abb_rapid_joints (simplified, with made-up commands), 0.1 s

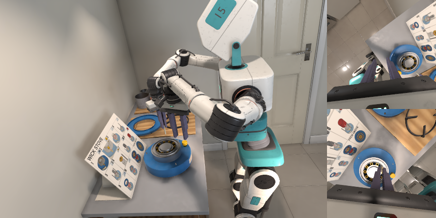R joints 109 5 -104 79 -69 82 -55, 465 20 202, -1 -1 -100, -82 -57 1, 7. L joints 138 64 -110 123 120 -99 -55, 330 270 307, -1 0 -100, 92 -38 0, 37. Torso joints 397. Base. Camera 182 1012 829, 23 -86 -45, -97 -17 -18
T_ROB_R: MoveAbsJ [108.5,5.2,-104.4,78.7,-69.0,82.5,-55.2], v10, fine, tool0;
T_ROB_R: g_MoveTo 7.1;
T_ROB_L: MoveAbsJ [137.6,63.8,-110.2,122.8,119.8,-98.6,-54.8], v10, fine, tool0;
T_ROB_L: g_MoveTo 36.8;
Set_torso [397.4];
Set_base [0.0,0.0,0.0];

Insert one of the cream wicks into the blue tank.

T_ROB_R: MoveAbsJ [106.4,-6.2,-103.2,65.4,-68.9,83.9,-56.5], v600, fine, tool0;
T_ROB_R: g_MoveTo 6.2;
T_ROB_L: MoveAbsJ [137.6,63.9,-110.2,122.8,119.8,-98.6,-54.9], v10, fine, tool0;
